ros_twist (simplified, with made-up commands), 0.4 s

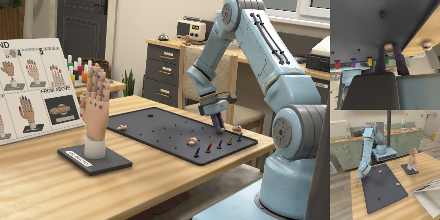R 470 -328 22, -46 -6 -89, 13 -99 -1, 18. Base. Camera -269 901 466, 60 -75 -27, -76 -64 10

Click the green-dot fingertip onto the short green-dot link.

twist: {linear: {x: 0.001, y: 0.000, z: 0.071}, angular: {x: -0.02, y: 0.00, z: -0.04}}
gripper: {position: 0.000}
cmd_vel: {linear: {x: 0.000, y: 0.000}, angular: {z: 0.000}}
